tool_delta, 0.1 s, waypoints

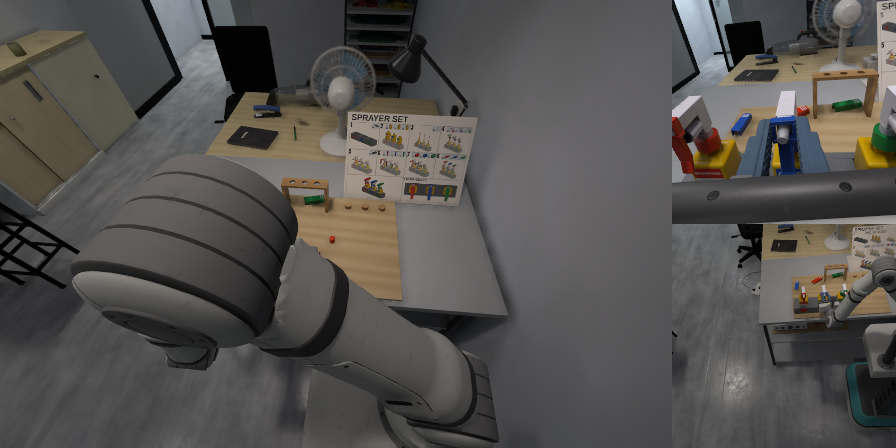R -242 510 338, -1 15 99, 100 1 1, 21. Base. Camera 1489, 0 78 63, 100 0 0

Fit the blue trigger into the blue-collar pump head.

R498500502497503500499
